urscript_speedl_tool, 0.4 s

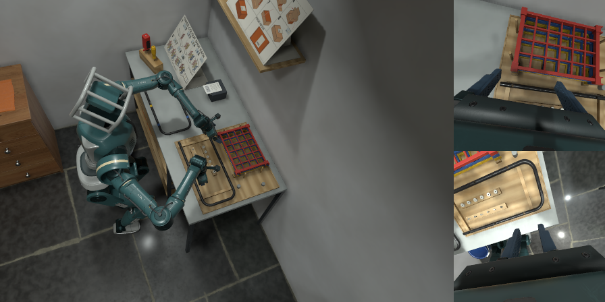R 93 1590 736, 14 99 5, 29 1 -96, 36. L 180 1702 1097, 53 83 20, 34 1 -94, 110. Base. Camera 1854, 12 86 50, 99 -14 0

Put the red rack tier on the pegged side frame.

speedl(in_tool([0.011, 0.066, 0.040, -0.01, 0.06, -0.03]), a=5) # right
rq_move(173) # right
speedl(in_tool([0.012, 0.101, 0.122, 0.07, 0.21, -0.08]), a=5) # left
rq_move(0) # left
set_base([0.000, 0.000, 0.000])
